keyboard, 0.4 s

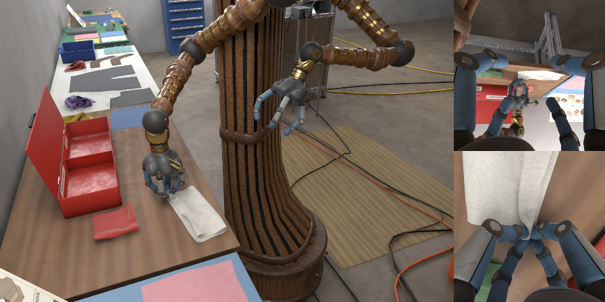R -239 730 956, 0 100 0, -100 0 1, 4, tips 0 -13 175, 12 1 173, 0 11 173, -10 -1 172. L 152 549 1120, -49 82 -30, 87 40 -29, 100, tips 0 60 179, 60 0 179, 0 -60 179, -60 0 179. Base. Camera 1599, -2 51 86, 100 3 0

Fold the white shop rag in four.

R> s2 x4
